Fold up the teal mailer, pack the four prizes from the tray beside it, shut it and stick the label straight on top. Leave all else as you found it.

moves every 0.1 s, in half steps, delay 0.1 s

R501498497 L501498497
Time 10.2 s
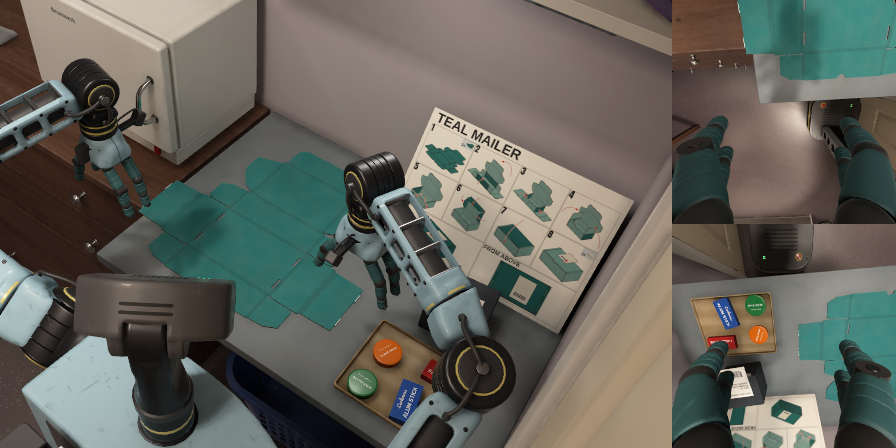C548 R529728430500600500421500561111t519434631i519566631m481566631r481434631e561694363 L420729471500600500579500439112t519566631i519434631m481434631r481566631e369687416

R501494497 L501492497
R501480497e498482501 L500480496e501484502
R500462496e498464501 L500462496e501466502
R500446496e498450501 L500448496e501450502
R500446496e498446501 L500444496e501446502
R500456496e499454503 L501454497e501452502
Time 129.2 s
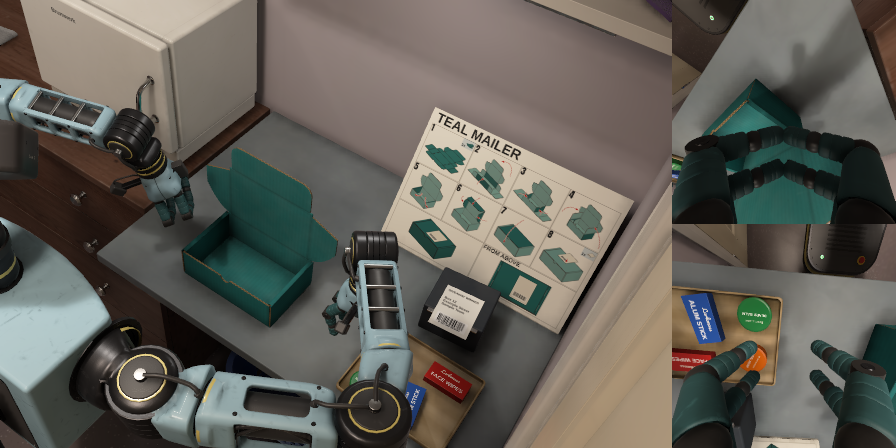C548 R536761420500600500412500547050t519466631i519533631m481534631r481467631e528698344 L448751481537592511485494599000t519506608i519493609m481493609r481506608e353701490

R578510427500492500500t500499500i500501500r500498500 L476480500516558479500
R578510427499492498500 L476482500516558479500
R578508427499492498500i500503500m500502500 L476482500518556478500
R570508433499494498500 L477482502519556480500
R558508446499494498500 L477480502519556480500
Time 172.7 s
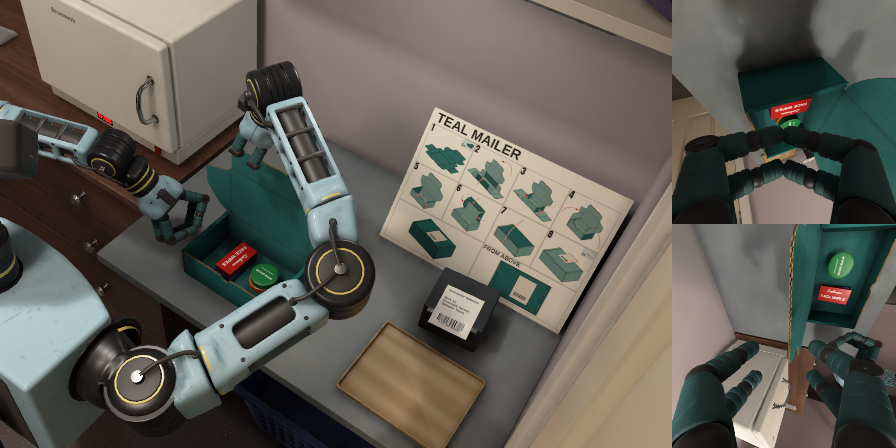C548 R485708483488589543447531421050t519467631i519533631m481533631r481467631e517684391 L456757473564577491552466578000t519506608i519493609m481493609r481506608e345710488

Lt500493504m500500504r500499503
Lt500493504i500505502m500489506r500511506
Lt500492504i500505502m500488506r500512506
Lt500491503i500506501m500490505
Lt500494504i500506502m500494504r500506504
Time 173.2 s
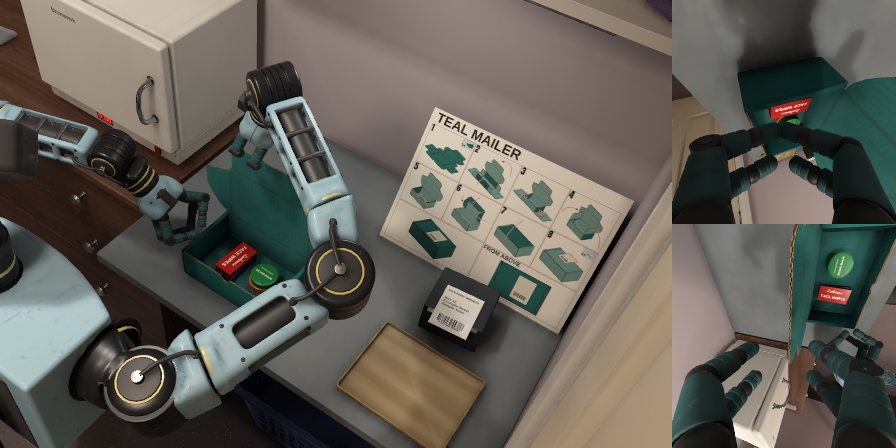C548 R485708483488589543447531421050t519467631i519533631m481533631r481467631e517684391 L456757473564577491552466578000t519501619i519490618m481483617r481516616e345710488

Lt500498505i500506502m500496504r500504504
Lt500502506i500506502m500496504r500504504
Lt500504506i500506501m500496503r500504503
Lt500504504i500506501m500496503r500504503
Li500506501m500495503r500504503
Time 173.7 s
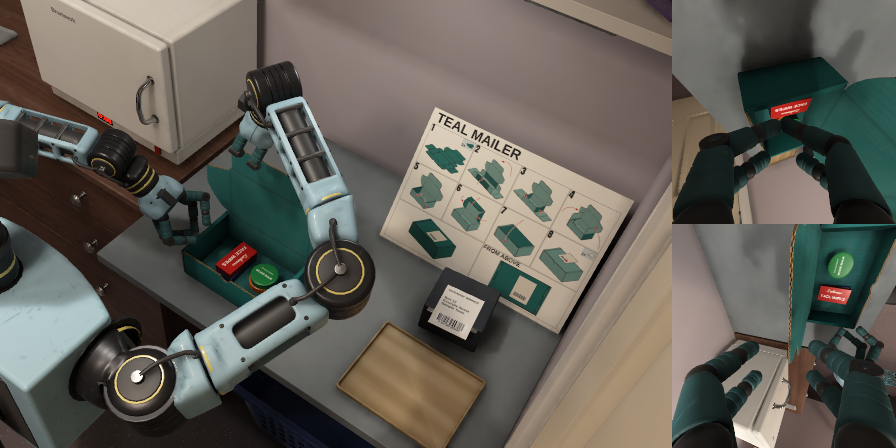C548 R485708483488589543447531421050t519467631i519533631m481533631r481467631e517684391 L456757473564577491552466578000t519505629i519491624m481477622r481522621e345710488

Lt500500501i500506501m500496503r500504503
Li500506501m500495503r500504503
Lt500499500i500505501m500495503r500504503
Rt500516501i500490501m500515500r500485500 Li500503502m500495503r500504503
Rt500514502i500491501m500511501r500489501 Li500501502m500495502r500504502
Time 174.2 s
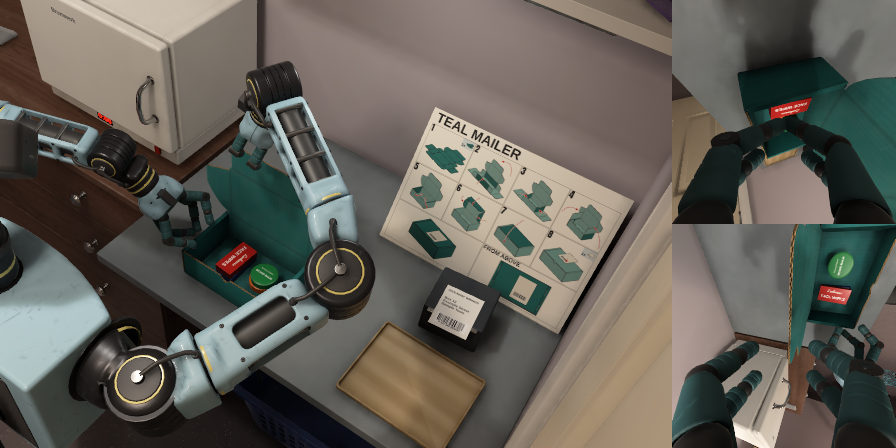C548 R485708483488589543447531421044t519470631i519531631m481536631r481464631e517684391 L456757473564577491552466578000t519507631i519495628m481470627r481528625e345710488

Rt500515501i500490501m500509501r500491501 Lm500495502r500504502
Rt500516498i500490500m500506501r500494501 Lm500495502r500504502
Rt500514498i500489499m500506501r500494501 Lm500495502r500504502
Rt500509498i500489498m500506500r500494500 Lm500495502r500504502
Ri500489498m500506500r500494500 Lm500495502r500504502
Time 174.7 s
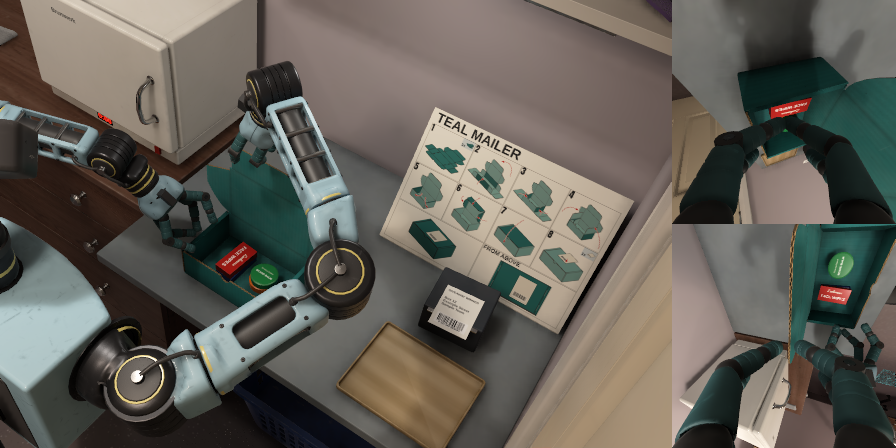C548 R485708483488589543447531421005t519494631i519515631m481549633r481451633e517684391 L456757473564577491552466578000t519508631i519495629m481462630r481534628e345710488

Ri500489497m500506500r500494500 Lm500495501r500504502
Ri500492498m500505500r500495500 Lm500495501r500505502
Rm500505500r500495500 Lm500495501r500505501
Rm500505500r500495500 Lm500495501r500505501
Ri500497499m500505500r500495500 Lm500495501r500505501
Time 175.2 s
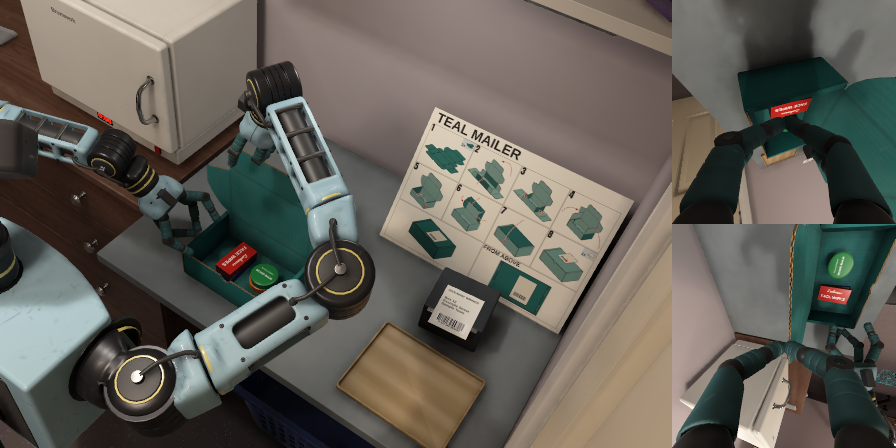C548 R485708483488589543447531421000t519494630i519507630m481557633r481443633e517684391 L456757473564577491552466578000t519508631i519495629m481455632r481541631e345710488

Rm500505499r500495499 Lm500495501r500505501
Rm500506499r500494499 Lm500495501r500505501
Rm500506499r500494499 L498500496m500495500r500505501
R499506498 L498508496m500495500r500505501
R499512498500498500500 L500518496m500495500r500505501
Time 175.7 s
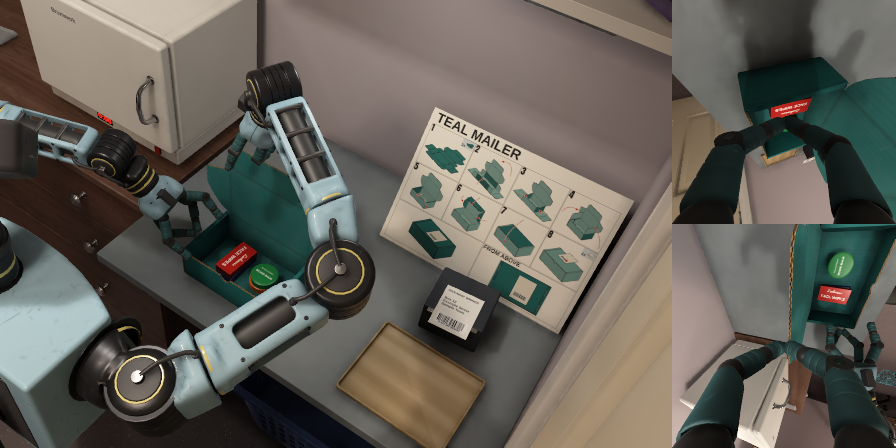C548 R485708483488589543447531421000t519494630i519507630m481566631r481435632e517684391 L456757473564577491552466578000t519508631i519495629m481448633r481548632e345710488

R499518498 L500526496500498500500m500495500r500505500
R499520498 L499528494500496500500m500495500r500505500
R499522498500498500500 L500528496m500495499r500506500
R499522498 L500526496m500495499r500505500
R499522498500498500500 Lm500495499r500505499
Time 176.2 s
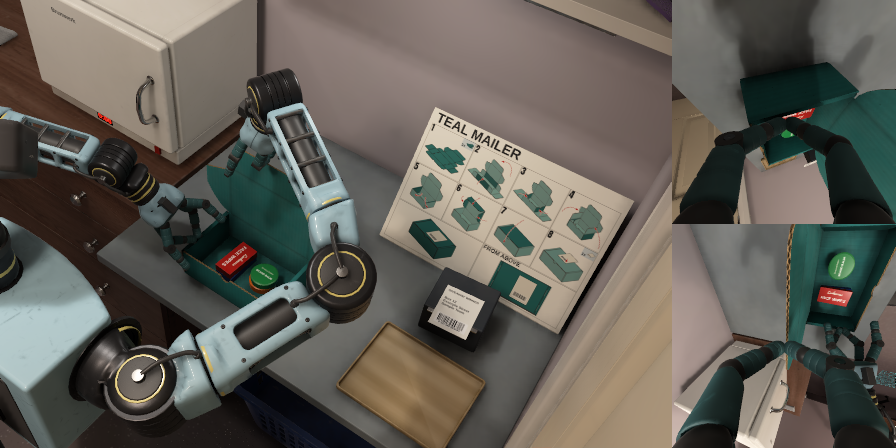C548 R485712483488589543448531421000t519494630i519507630m481566631r481434631e518686391 L456762472564576492551465579000t519509631i519497628m481440632r481556633e346712488

R501520502 L500518500i500498502m500496499r500505499
R501518502 Lm500496499r500505499
R499514498 Lr500504500
R494510492 Li500495504r500504500
R490508485 Lm500498500r500504500
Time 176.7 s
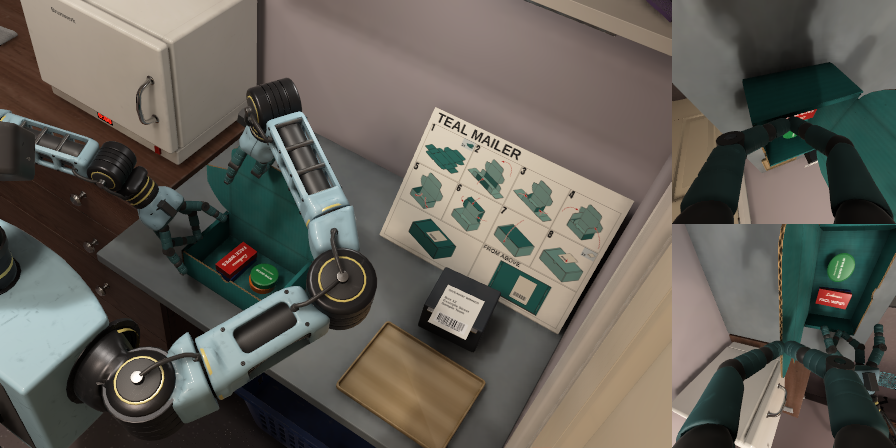C548 R484715482488589543448531420000t519494630i519507630m481566631r481434631e519688391 L456762471564577493551465579000t519510631i519499626m481435631r481563632e346713488

R486506480504500498500 Li500494504m500499500r500503499
R483508475506500495500 Li500493504
R483510473508500494500t500502499
R482512471508500494500t500503498 Li500492504
R482514471512500492500t500504498
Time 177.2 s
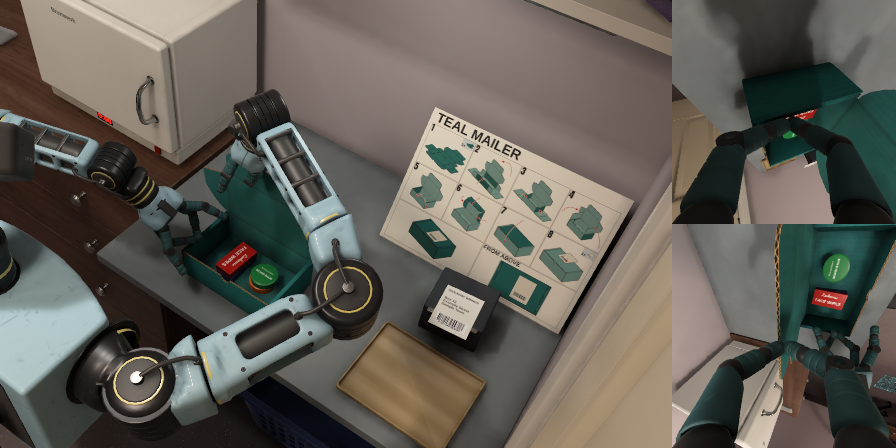C548 R481716477491587548449537422000t518494630i519507630m481566631r481434631e521688386 L456762471564577493551465579000t519510631i519499626m481434631r481566631e346713488

R482516471515498490500t501504498e515498466
R480520467523498487500 Li500493504
R476526465529500482500t502504500 Li500494504
R474536459533500480500
R473546457533500480500t503504501 Li500495504
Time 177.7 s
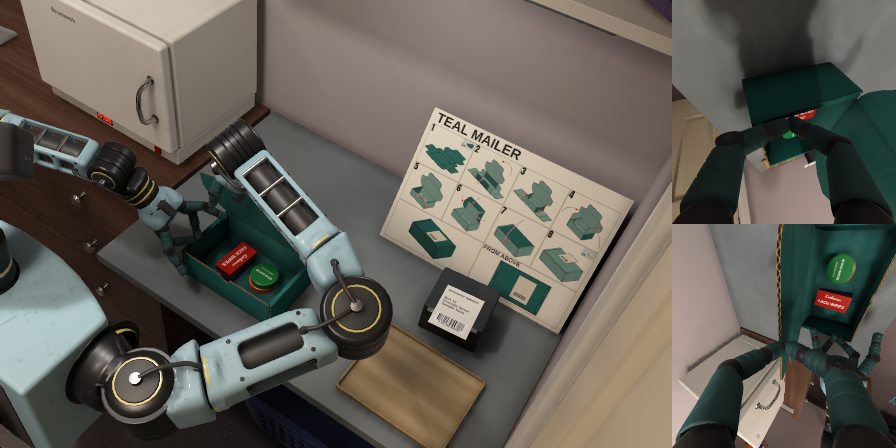C548 R477719470500578562454555430000t518495630i519508630m481566631r481434631e524688378 L456762471564576493551465579000t519510631i519499626m481434631r481566631e346713488

R477556462525498483500
R485562474517498490500 Li500494504
R499560498t502505498 Li500493504
R511556515t501504496 Li500492504
R517550527t499503495
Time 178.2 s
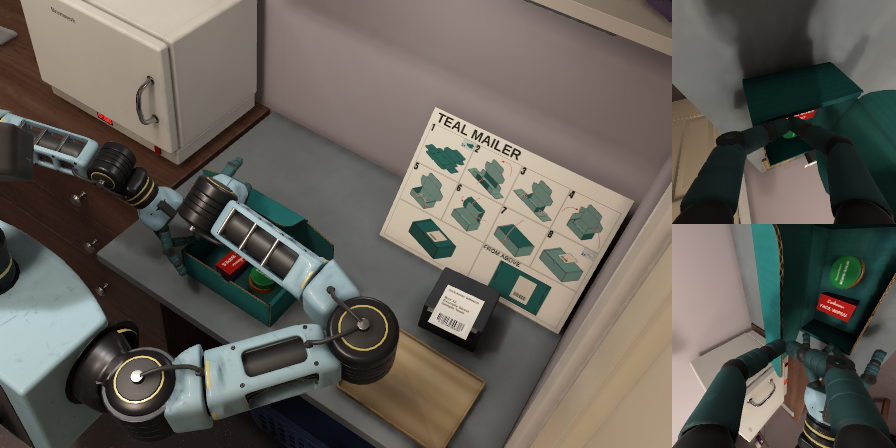C548 R474728466506569572460567438000t520496630i519508631m481566631r481434631e526693375 L456762471564577493551465579000t519510631i519499626m481434631r481566631e346713488

R520544533t498502495
R522540536t499500499
R523538538t499499502i500494498 Li500494504
R523538538t499498505i500491497e495510513
R522534536t499500504i500490495 Li500495504
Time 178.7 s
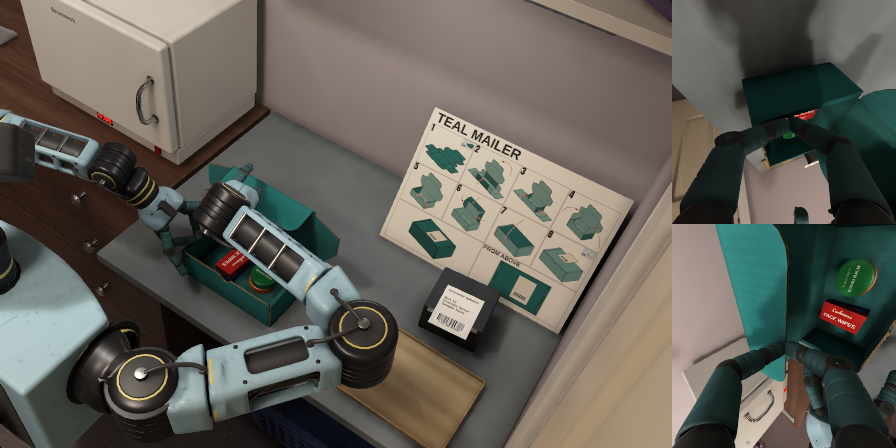C548 R478736472506570571460567437000t518494630i519506630m481566631r481434631e526697377 L456762471564577493551465579000t519510631i519499626m481434631r481566631e346713488

R516524528t499500504i500496498 Li500496503
Rt500502502i500498499
Rt501504498i500499499 Li500497503
Rt502504495 Li500498503
Rt502498497
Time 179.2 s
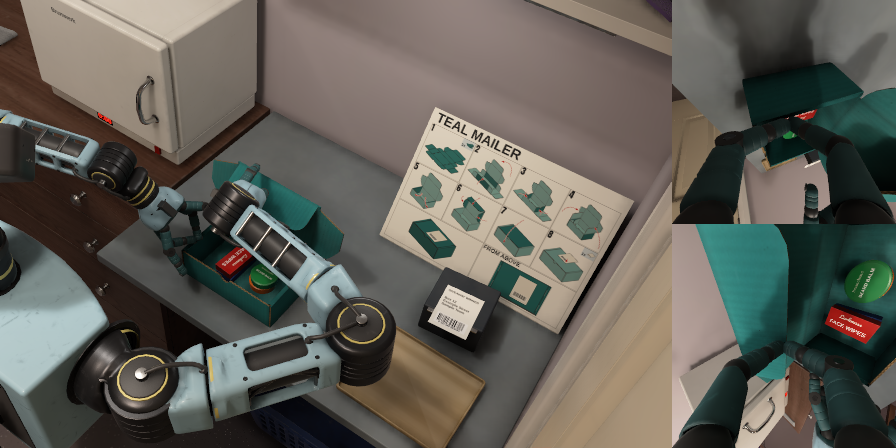C548 R480739476506570571460567438000t518495632i519507630m481566631r481434631e526698378 L456762471564577493551465579000t519510631i519499625m481434631r481566631e346713488

R501504502t502497497 Li500498503
R501502502t501500495
R495492494t500503496
R487476482t500506498
R483460475t500505499i500498500 Li500497503
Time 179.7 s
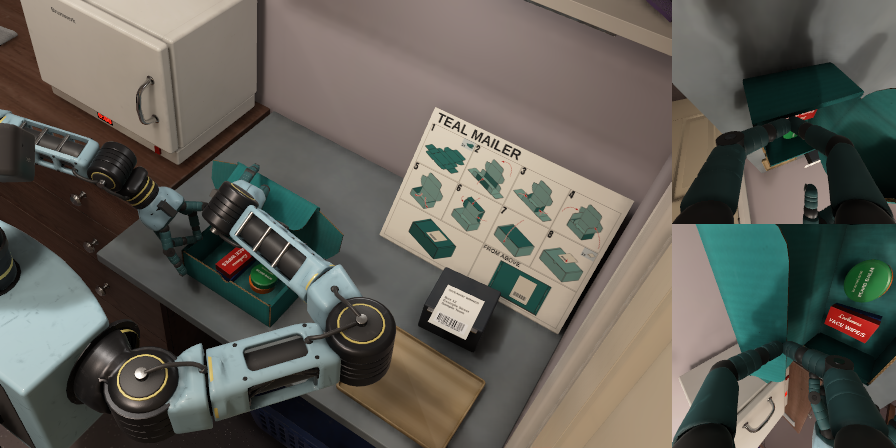C548 R479738474506570571460567438000t520493627i519506629m481566631r481434631e526697377 L456762471564577493551465579000t519510631i519499626m481434631r481566631e346713488

R483448475 L500512504
R502436472496500506500i500498500 L495490509498500501500i500496503
R524428471489500514500i500498499 L488460512497500504500
R553432462483500524500t500503499i500498499 L469438519494498505500i500496503
R572444450477500531500t500502499i500498499 L453426522489498505500i500497503
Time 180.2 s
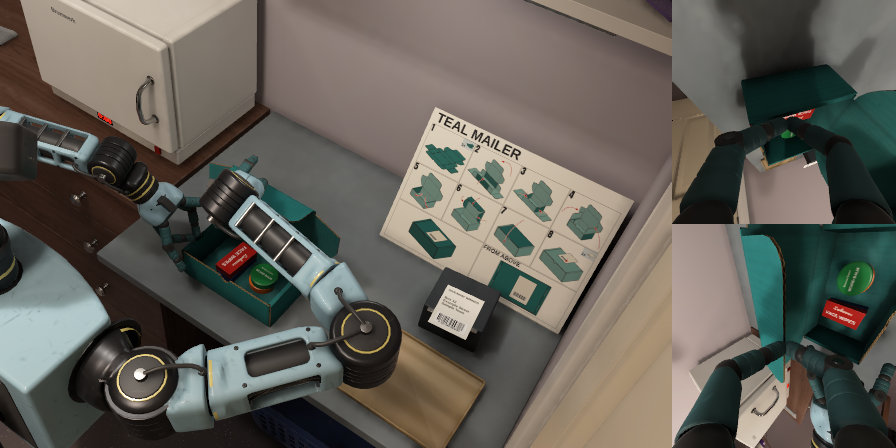C548 R481726469502573568456562435000t520496627i519507630m481566631r481434631e527693371 L454758474563578492551467579000t519508631i519495628m481434631r481566631e344711488

R585458442475500536500 L440428527487496506500i500499501e447462486
R592470443472498538500 L435432531486496507500i500501500e448462483
R601488456472498540500 L448434545483496510500e464468489
R610508470471498541500 L467438560479494512500
R618526479472498540500 L488442572476494514500
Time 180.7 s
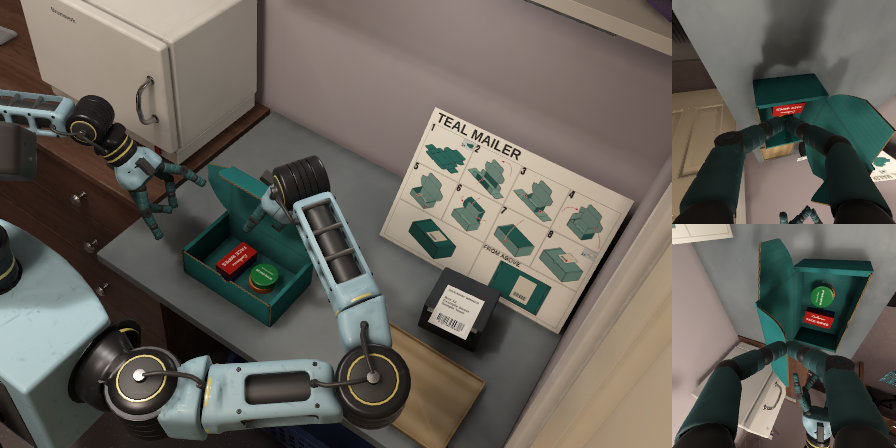C548 R500721459481582553443535425000t520496627i519508630m481566631r481434631e529695357 L443744481558580486550478584000t519507631i519494630m481434631r481566631e335704485

R623536483472500540500 L505444580476494514500
R622542486472500538500 L517450581476494514500
R615546489473500537500 L524456582477494513500
R585554497480500527500 L534480577482496509500
R550558507488500517500 L544510570489496505500
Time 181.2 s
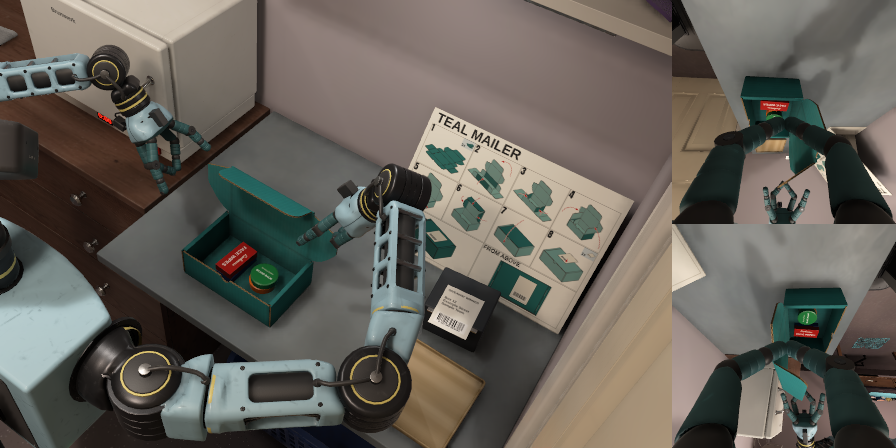C548 R523730456457582538439504421000t520496627i519508630m481566631r481434631e529699362 L447735498551582474548498588000t519507631i519494630m481434631r481566631e346702489

R518562514e499514529 L547530548
R501562517e498514523 L544538528
R495546513 L529530510
hold
hold
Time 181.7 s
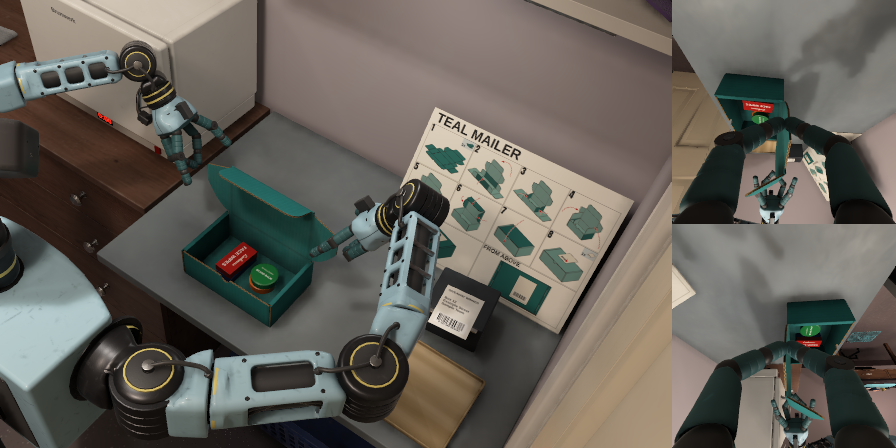C548 R526741459455582536439500421000t520496627i519508630m481566631r481434631e528701365 L455741504551582473547501588000t519507631i519494630m481434631r481566631e356703490

R497502499
hold
hold
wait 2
R496498500
hold
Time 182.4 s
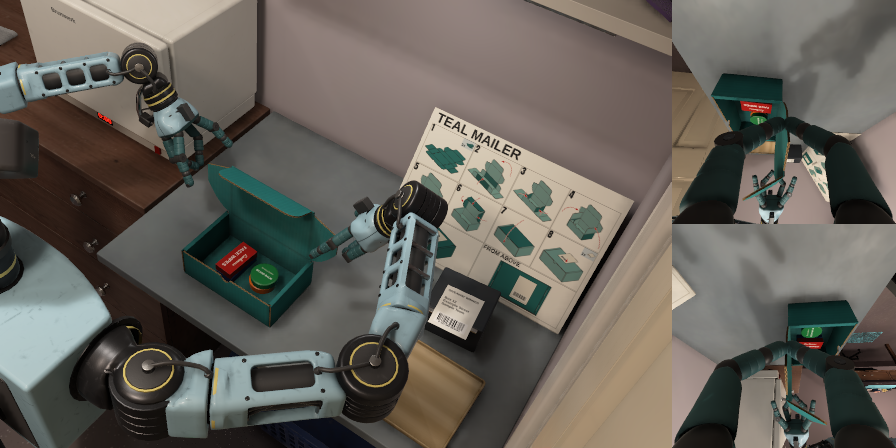C548 R525741459455582536439501421000t520496627i519508630m481566631r481434631e528702365 L455741504551582473546500589000t519507631i519494630m481434631r481566631e356704490

hold
hold
hold
R490500503500502500500 L510500497500504500500
R480500505500504500500 L520500495
R475500503 L522500490500504500500
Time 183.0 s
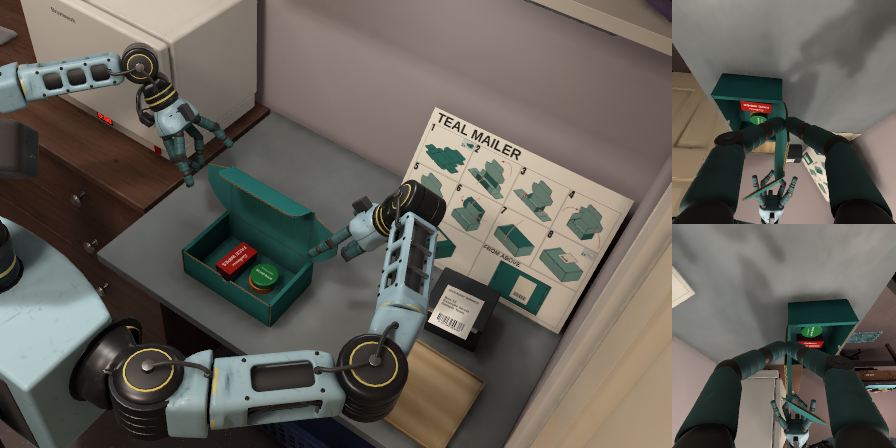C548 R524741460455582536438501422000t520496627i519508630m481566631r481434631e528702366 L456741504551582473548500588000t519507631i519494630m481434631r481566631e357704491

R475498499 L515498484
R477498493500502500500 L503498479
R477498489 L497498475
R478498486500502500500 L494500474500498500500
R476500483500504500500 L493500472500496500500
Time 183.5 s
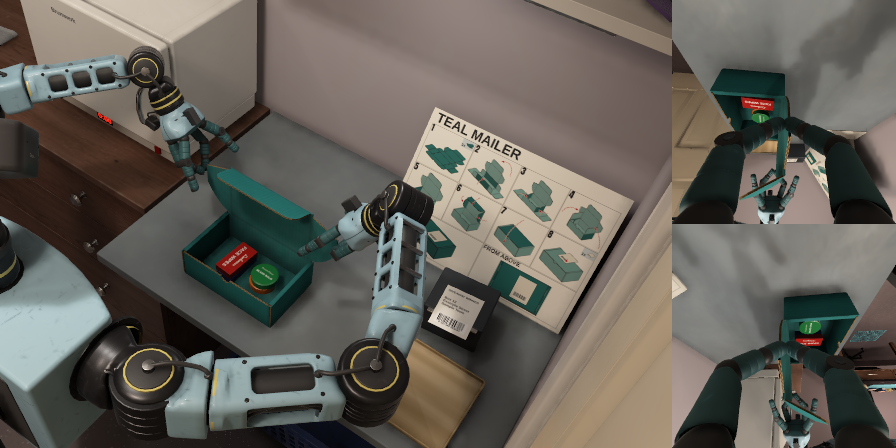C548 R520741459456582537436501423000t520496627i519508630m481566631r481434631e529702363 L458741501550582473548500588000t519507630i519494630m481434631r481566631e358704491

R473500482500506500500t499502499 L494500469500494500500t500496499
R469500482500508500500t499502499 L494500465500492500500t499495498
R465500482501506502500 L496500460t498494498
R460502481 L497502457t497494498
R456502483 L500502453t497494498
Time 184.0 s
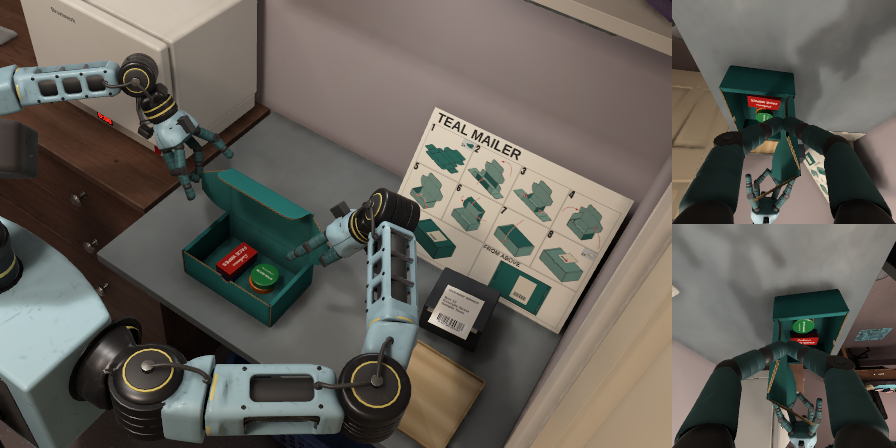C548 R514741455458582539433501426000t519496626i519508631m481566631r481434631e529702358 L457741494551582475544499590000t518505630i519492630m481434631r481566631e354703490

R457502485 L503502454t499498499
R455500488498494501500 L506500453499506498500t501500500
R453500494498488501500 L512500455499512498500
R455500499500484500500 L518500458500516500500t501500499
R459502506500482500500 L521502465498518501500t501499499
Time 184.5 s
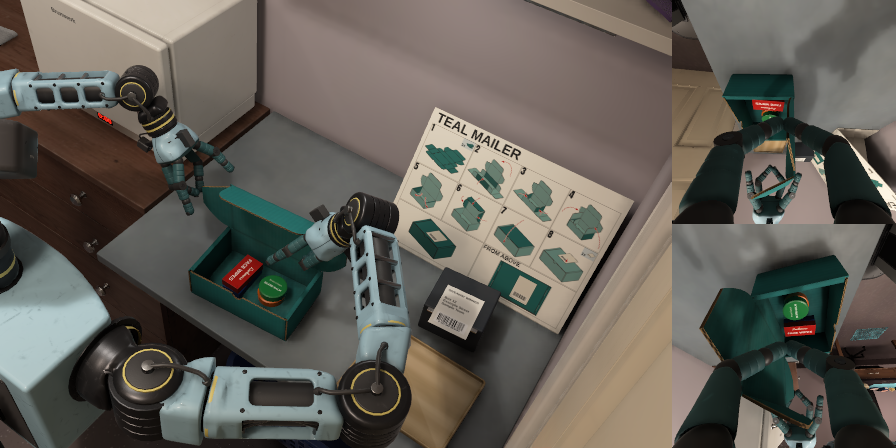C548 R505742453456582537437500423000t519496626i519508631m481566631r481434631e529702357 L458742485550582473548499588000t518506630i519493630m481434631r481566631e355704490

R466502516500484500500 L528502475498516501500
R473502522500486500500 L532504483500514500500
R480500518 L524502491
R487500511500494500500 Lt499498500
Rr500501500 L505500496499502498500i500505498
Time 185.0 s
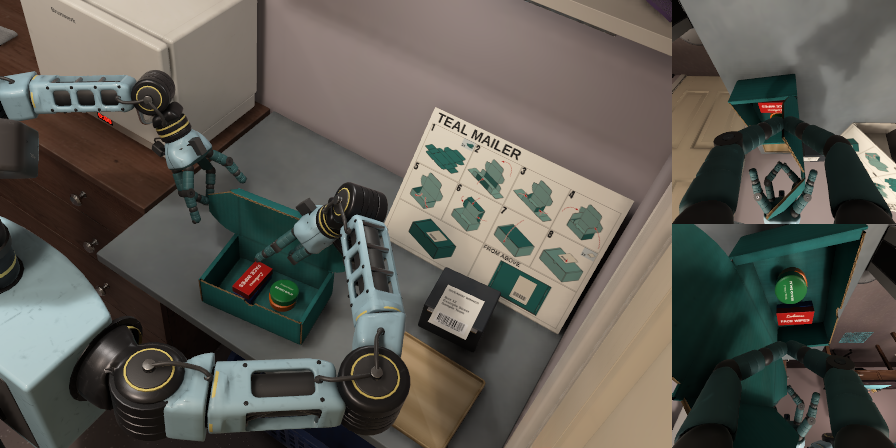C548 R501742457453582533443500418000t519496626i519508631m481566631r481433631e529702362 L463742482547582468556500583000t519506630i519492630m481434631r481566631e361704491

Rr500502500 Lt498497499i500508496
Li500512494
Rr500504501 Lt498496498i500514493
Rr500505502 Lt499496498
Lt500495498
